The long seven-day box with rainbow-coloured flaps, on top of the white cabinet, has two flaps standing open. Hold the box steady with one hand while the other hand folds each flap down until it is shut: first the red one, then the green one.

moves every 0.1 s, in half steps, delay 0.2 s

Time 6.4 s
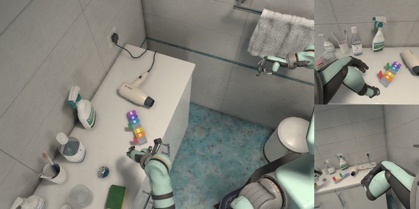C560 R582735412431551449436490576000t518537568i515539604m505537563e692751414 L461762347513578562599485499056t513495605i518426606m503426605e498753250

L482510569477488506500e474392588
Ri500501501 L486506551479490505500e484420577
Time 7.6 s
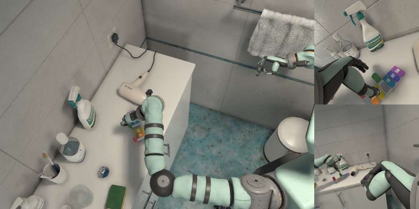C560 R582735412431551448436490576000t518537568i515539604m505537563e692751414 L450774385496599515596499529057t513495605i518426606m503426605e486735310

L498520541479488505500e538496599
L497518530485492504500e535500578
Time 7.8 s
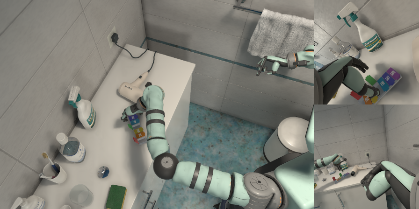C560 R582735412431551448436490576000t518537568i515539604m505537563e692750414 L449776391494600505594504534057t513496605i518426606m503426605e490733323

Ri499501501 L498508517492496503500e524502550
L501502507497498501500e514502525
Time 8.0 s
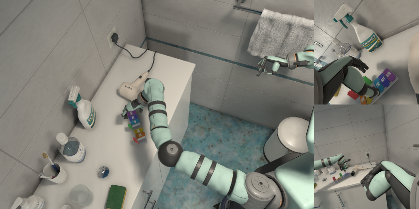C560 R582735412431551448436490576000t518537568i515538604m505537563e692751414 L449779395492600498593508536057t513496605i518426606m503426605e494733331

hold
hold
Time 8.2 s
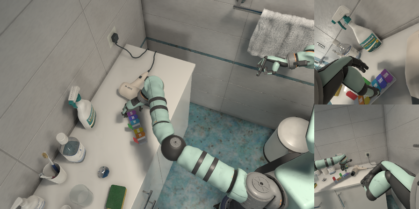C560 R582735412431551448436490576000t518537568i515539604m505537563e692751414 L449779396492600496592509537057t513496605i518426606m503426605e495732333

hold
hold
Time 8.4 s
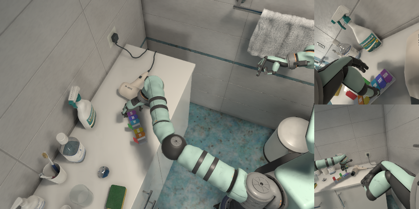C560 R582735412431551448436490576000t518537568i515540604m505537563e692751414 L448779396492600496592509537057t513496605i518426606m503426605e495732333

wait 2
L502496496
L503494495
hold
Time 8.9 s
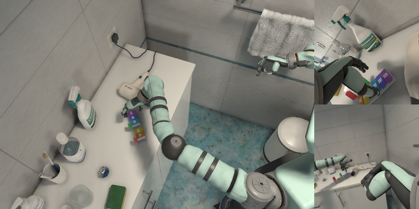C560 R582735412431551448436490576000t518537568i515540604m505537563e692751414 L448779396492600497592509537057t513496605i518426606m503426605e495732333

hold
hold
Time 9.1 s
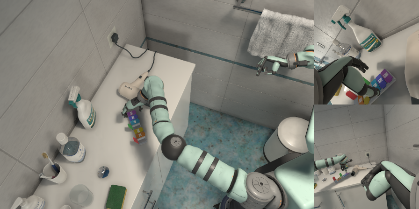C560 R582735412431551448435490576000t518537568i515540604m505537563e692751414 L448779396492600497592509537057t513496605i518426606m503426605e495732333

L499524497e505512512
L493552496e506522514
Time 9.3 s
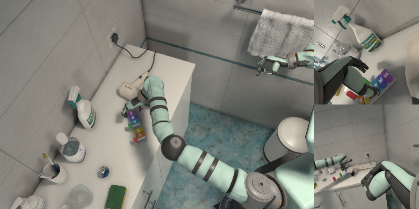C560 R582735412431551448435490576000t518537568i515540604m505537563e692751414 L448779395492600497592509537057t513496605i518426606m503426605e495732333

L492560498e509522518
L496556500e511520519
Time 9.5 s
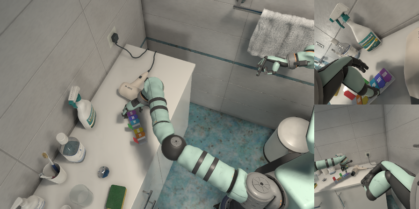C560 R582735412431551448435490576000t518537568i515540604m505537563e692751414 L448783395492600496592509537057t513496605i518426606m503426605e495733333

L498538499502498501500e510514516
L502520496
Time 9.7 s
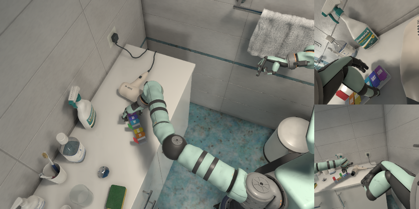C560 R582735412431551448435490576000t518537568i515540604m505537563e692751414 L447792396492600496592509537057t513496605i518426606m503426605e496736335

L502506496
L502500496
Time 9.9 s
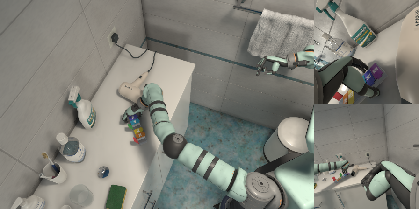C560 R582735412431551448435490576000t518537568i515540604m505537563e692751414 L447795396492600497592509538057t513496605i518426606m503426605e496736336

hold
hold
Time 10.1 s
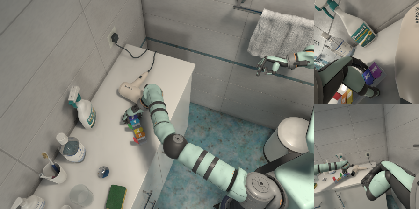C560 R582735412431551448435490576000t518537568i515540604m505537563e692751414 L447795396492600497592509538057t513496605i518426606m503426605e496737336

Lt500499500i500502500m500503500
Lt500493500i500507500m500508500
Lt500489500i500511500m500512500
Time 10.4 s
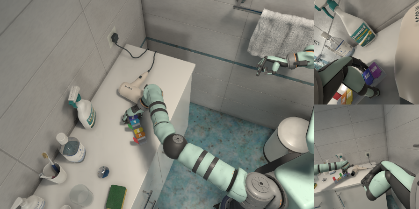C560 R582735412431551448435490576000t518537568i515540604m505537563e692751414 L447795396492600497592509538057t513496605i518426606m503426605e496737336

Lt500490500i500511500m500512500
Lt500490500m500505500
